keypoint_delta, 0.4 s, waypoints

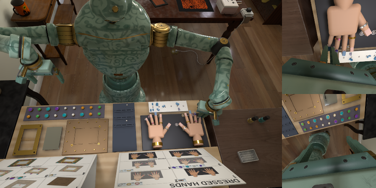R -389 637 397, 0 100 0, -100 0 -5, 110. L 382 825 316, 0 100 0, -97 -1 25, 9. Base. Camera 1682, 5 88 47, 100 -5 0

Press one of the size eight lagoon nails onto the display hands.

R500500500 L500512500505501499496500501 B500500500
